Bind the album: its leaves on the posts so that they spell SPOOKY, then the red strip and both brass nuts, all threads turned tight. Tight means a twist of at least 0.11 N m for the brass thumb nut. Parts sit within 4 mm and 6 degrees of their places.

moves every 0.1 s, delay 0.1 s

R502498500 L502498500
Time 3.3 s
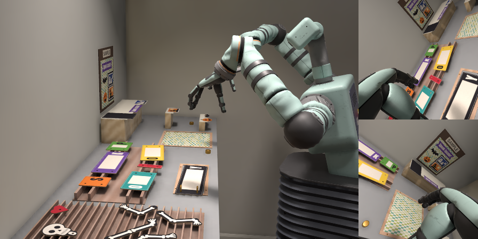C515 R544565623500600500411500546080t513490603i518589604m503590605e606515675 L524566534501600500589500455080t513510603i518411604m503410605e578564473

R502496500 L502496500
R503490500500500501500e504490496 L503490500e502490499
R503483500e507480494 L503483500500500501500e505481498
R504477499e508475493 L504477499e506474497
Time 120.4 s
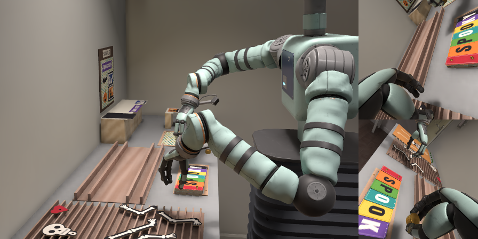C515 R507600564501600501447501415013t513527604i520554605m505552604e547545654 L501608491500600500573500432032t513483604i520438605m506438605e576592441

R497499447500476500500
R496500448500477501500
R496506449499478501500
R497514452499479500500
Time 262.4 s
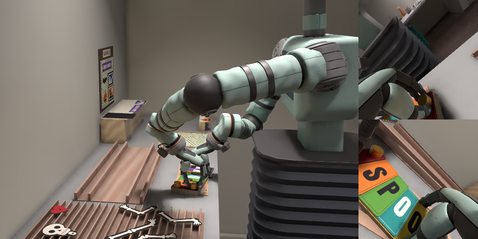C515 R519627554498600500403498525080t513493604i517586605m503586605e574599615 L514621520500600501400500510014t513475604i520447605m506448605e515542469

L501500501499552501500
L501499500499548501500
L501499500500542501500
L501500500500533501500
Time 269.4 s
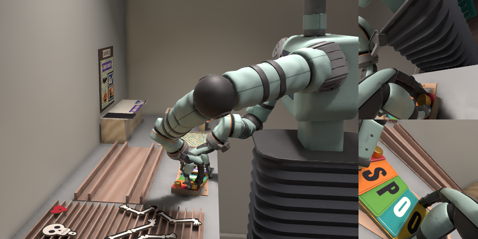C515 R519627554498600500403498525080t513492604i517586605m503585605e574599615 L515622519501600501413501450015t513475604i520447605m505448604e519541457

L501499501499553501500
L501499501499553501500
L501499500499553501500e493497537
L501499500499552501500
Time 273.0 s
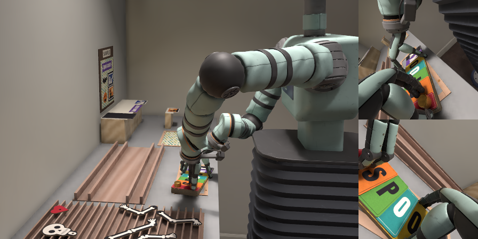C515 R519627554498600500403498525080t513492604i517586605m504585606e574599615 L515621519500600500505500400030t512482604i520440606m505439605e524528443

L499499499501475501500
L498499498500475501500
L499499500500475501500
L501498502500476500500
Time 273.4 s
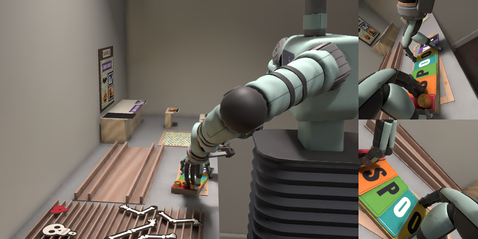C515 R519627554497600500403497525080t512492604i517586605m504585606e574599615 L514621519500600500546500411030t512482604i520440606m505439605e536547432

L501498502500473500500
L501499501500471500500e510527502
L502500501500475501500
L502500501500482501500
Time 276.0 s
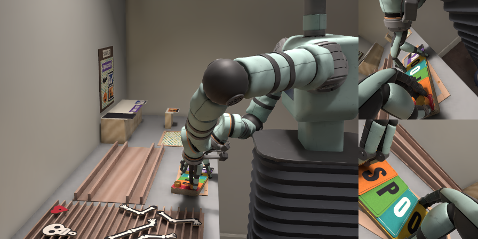C515 R519627554497600500403498525080t513492604i518586605m503585606e574599615 L515622519500600501505501400014t513475604i520449605m505446605e525529443

L499498501499517501500
L502498500500522500500
L503498501500526500500
L502498502500529500500
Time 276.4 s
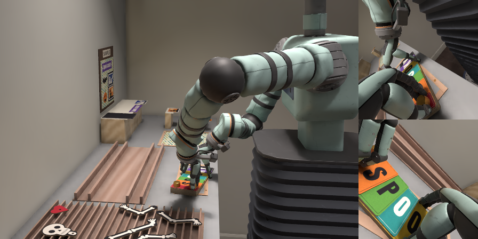C515 R519627554497600500403497525080t513493604i518586605m503586606e574599615 L515622519500600500474500404014t513474604i521448605m505446605e525535443

L501499502500534500500
L501499502500540500500
L501499502500545500500i499501500m500501499e486508530
L501499502500548500500
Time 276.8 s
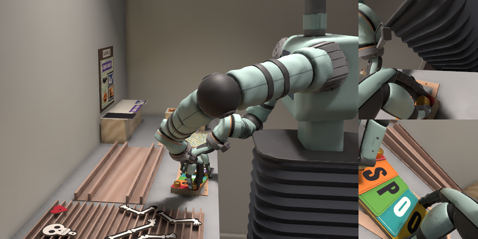C515 R519627554497600500403497525080t513493604i518586605m503586606e574599615 L515622519500600500427500432014t513475604i520449605m505447605e521541451

L501499502499549501500
L501499502499550501500e487500541
L502499502499550501500
L502499502499550501500
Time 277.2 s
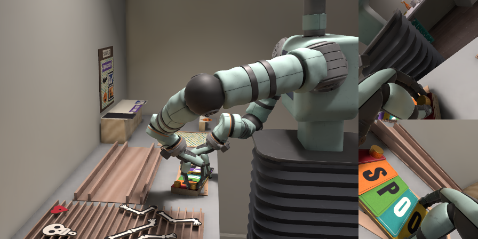C515 R519627554498600500403498525080t513493604i518586605m503586606e574599615 L515622519500600501400500491015t514476604i520449605m505447604e517541464

L502500501499550501500
L502500501499549501500e496497529
L502499501499545501500t498495499
L502499500499538501500
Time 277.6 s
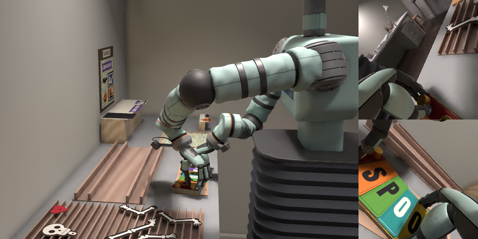C515 R519627554498600500403498525080t512493604i518586605m503586606e574599615 L515622520501600501421500562015t514475604i520448605m505447604e514541477

L501500500500529501500
Rt500517503i499486503m501497500 L501500500500521501500
L501499500499512501500
hold
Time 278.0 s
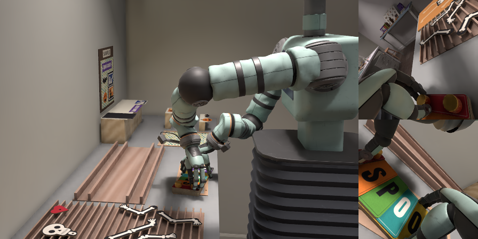C515 R519627554498600500403498525080t512492604i518586605m503585606e574599615 L515622520501600500458500591015t513474604i520447606m505447605e514541481

L501500500
hold
hold
L502499500501500501500t499498500i500501500m500501500
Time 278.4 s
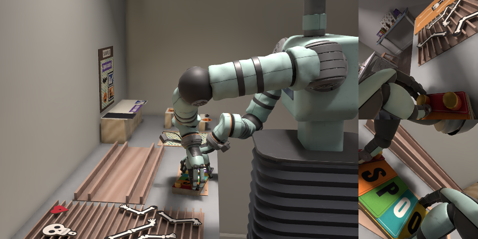C515 R519627554498600500403498525080t512492604i518586605m504585605e574599615 L515622520500600499461501592014t513474604i520448605m505447605e514541482

L503499499t500501500i500499500m500499500
Lt500501500i500499500
Rt502518503i499487502m500498500 L502499500t500501500i500498500m500498500
L501499500500495500500t500502500i500497500m500497500
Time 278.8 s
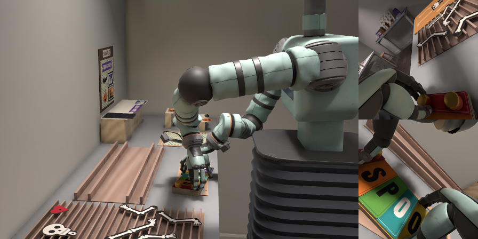C515 R519627554498600500403498525080t512492604i518586605m504585605e574599615 L516622519500600500461500592017t513477605i520447606m505446605e514541481

L500499500500487500500t500503500i500495500m500496500
L500499500500478500500t499506500i500491500m500495501
L500499500500469500500i500491500
L500498499500460500500i500496500
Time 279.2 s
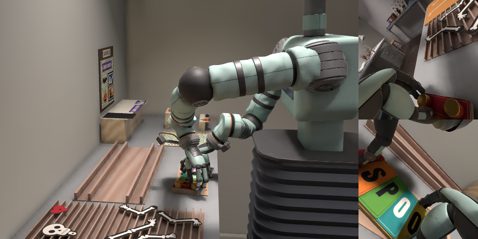C515 R519627554497600500403497524080t513492604i517585605m504585605e574599615 L516622520500600500433500574030t513482605i520438606m505440605e514541479

L500498499501453500500i500501500m500499500
L499498500501449500500
L500499499500447499500m500499500
L500499499501447499500e509500464
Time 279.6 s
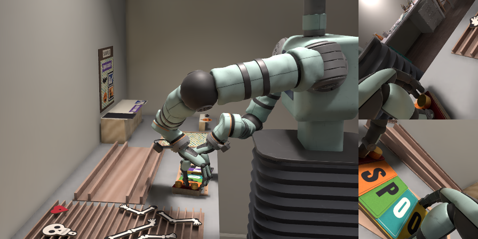C515 R519627554497600500403497524080t513492604i517585605m503585605e574599615 L515622520499600500400499507031t513483605i520439606m505439606e516542467

L501498499501448500500
L501498500501448500500
L501498500501448500500e515496462
L502498500501451500500
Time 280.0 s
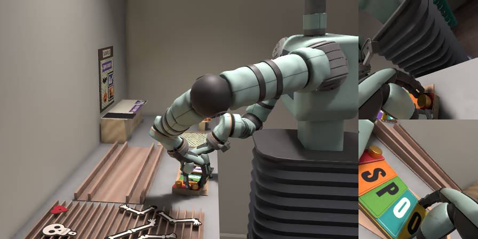C515 R519627554497600500403497524080t512492604i517585605m503585605e574599615 L515621519499600500426499433031t513483605i520439606m505439606e522540450

L503498500501456499500
L502498501501463499500e508487484
L501499501500470500500
Ri501488502m499498500 L500499500500476501500
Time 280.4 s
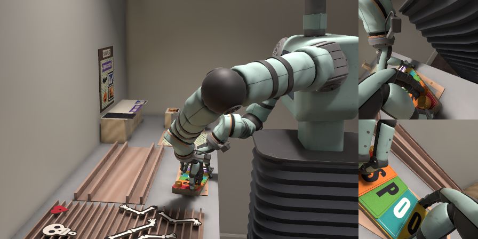C515 R519627554497600500403497524080t512492604i517585605m503585605e574599615 L515621519500600500471500404031t513483605i520439606m505439606e525536443

L501499500501480500500
L501499500500482500500e495483506
L502498500500481499500
L502498501501477499500
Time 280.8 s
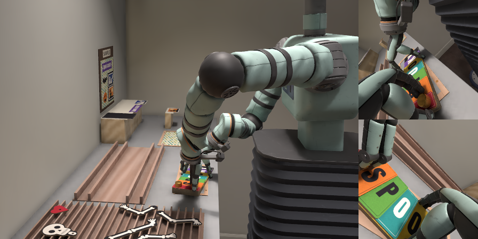C515 R519627554497600500403497524080t512492604i518585605m503585605e574599615 L515621519500600500505500400031t513483605i520439606m505439606e525530442

L500499500500475500500
L499499498500475501500
L499499499500476501500
L500499500500476501500
